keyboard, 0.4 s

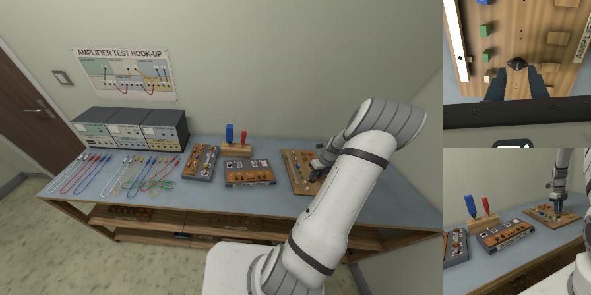R 503 659 473, 0 100 -1, 100 0 8, 32. Base. Camera 717, 0 68 73, 100 0 0

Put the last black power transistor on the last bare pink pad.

> d1 f21 s1
